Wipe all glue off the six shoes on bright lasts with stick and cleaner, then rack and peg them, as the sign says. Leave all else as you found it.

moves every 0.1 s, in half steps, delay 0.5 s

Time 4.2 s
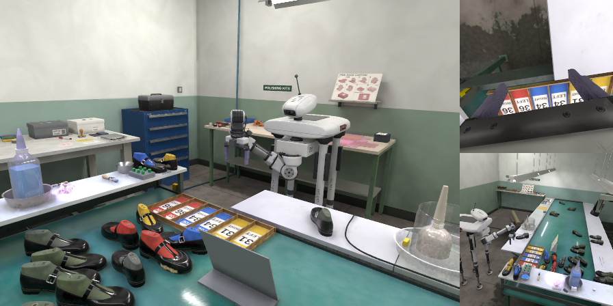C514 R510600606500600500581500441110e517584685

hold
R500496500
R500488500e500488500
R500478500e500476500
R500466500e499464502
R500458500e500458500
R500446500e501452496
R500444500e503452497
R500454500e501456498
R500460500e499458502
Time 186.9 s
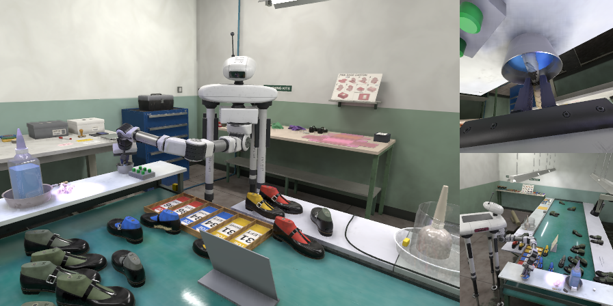C514 R362607621473580554410500456014e463574561

R499500502
hold
hold
hold
R500488500
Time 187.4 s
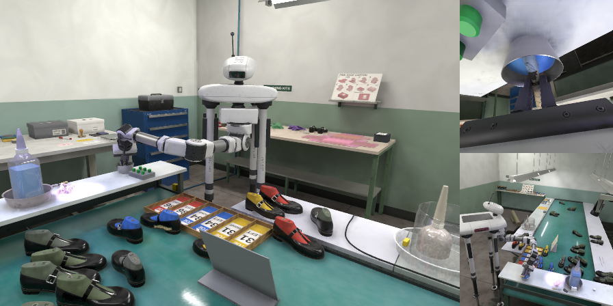C514 R362608621473580554410500456014e463574561

R500470500
R500446500
R504428495500504500500
R523426468494522498500
R544440435489544496500
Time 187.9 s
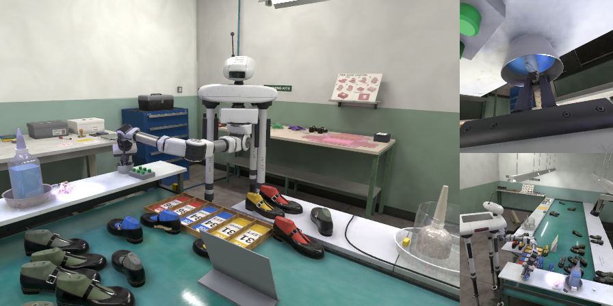C514 R362608621474580554410500456014e463574561

R561480405482562496500
R572520388478574496500
R577546379475580497500
R576554377477580500500
R574556376477580504500e533476487
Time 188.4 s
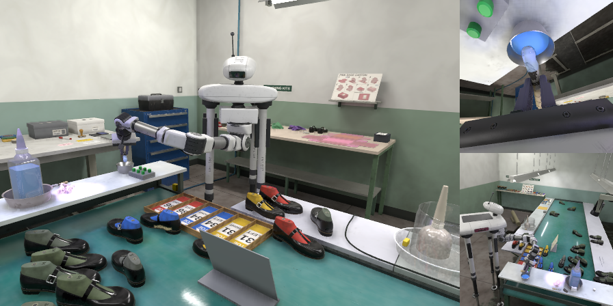C514 R365593617479581554406500465014e462567562

R572554375476580508500e544448485
R571552373477578511500e553460479
R568552376480578514500e560490471
R566554375485578516500
R563550376487580518500
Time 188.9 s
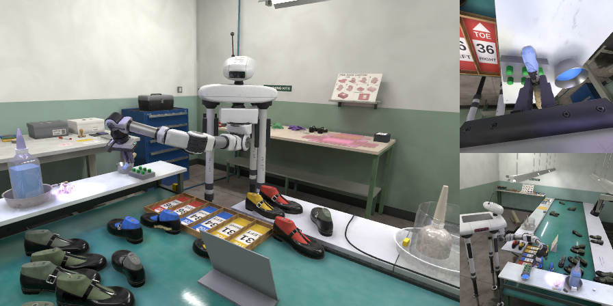C514 R383599588512591540404499530014e464565561

R562550380488580521500
R561550382492580522500
R561550384496578522500
R558548385498578523500
R557548389500578522500
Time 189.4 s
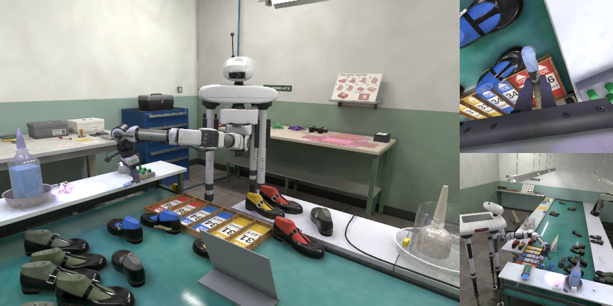C514 R400613556518597513446499584014e478560555

R557546393503574520500
R548538413504562517500
R534528438504546512500
R516514470502526507500
R506504489501508503500
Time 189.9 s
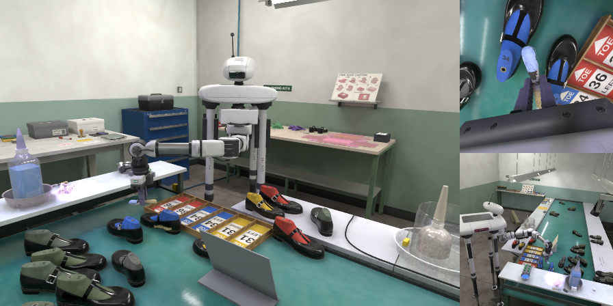C514 R415626525501600500513499599014e500567547

hold
hold
hold
hold
R508520512500508496500
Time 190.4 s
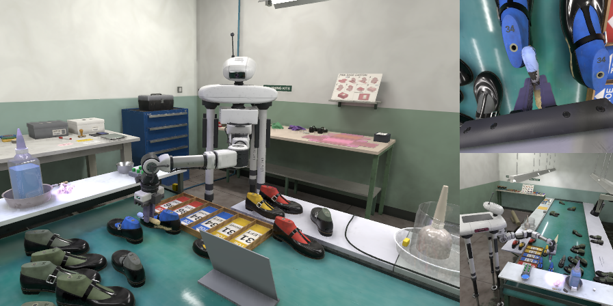C514 R424633508491599505552500585014e510576545

R521544525502516490500
R533568538501524485500
R538576542502528484500
R534566540501524485500
R528548534500518489500
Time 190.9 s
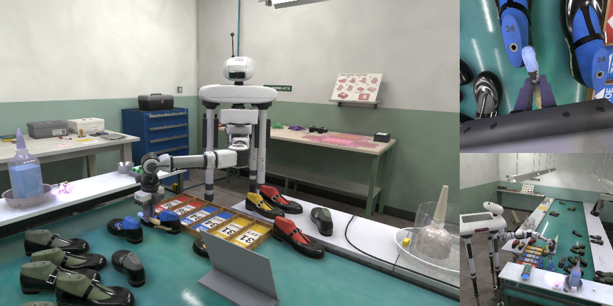C514 R424633509491599506552500586014e510576545

R522526527
R518510522501502498500
R510500512
R507500511
hold
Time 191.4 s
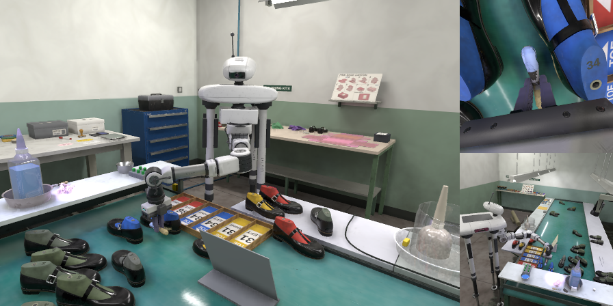C514 R432650518504600507568492573014e514581545

R504500508
R497500507
R466502511503508497500
R439504515
R456502515
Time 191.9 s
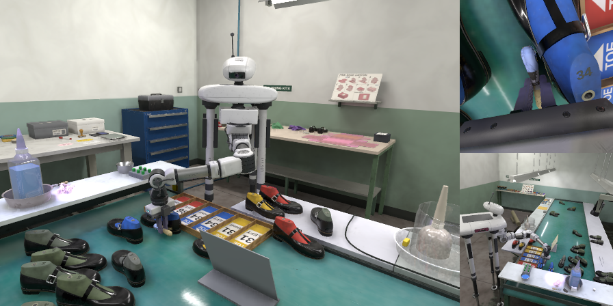C514 R434652521505600505568493573014e517582545

R504498508500502500500
R548496492499500502500
R568496478
R577500471503506499500
R574500468501512496500
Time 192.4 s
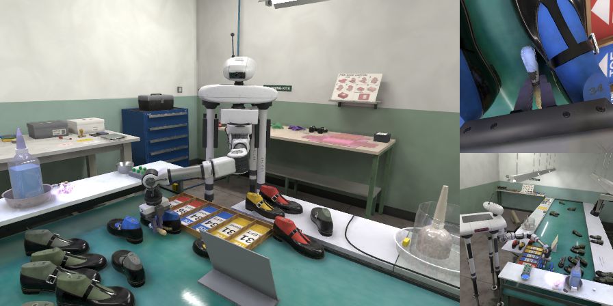C514 R429652523507600506570491571014e511583545

R567500470501508496500
R559500475501500496500
R556502482501490498500
R552502487501488498500
R537502488503492497500
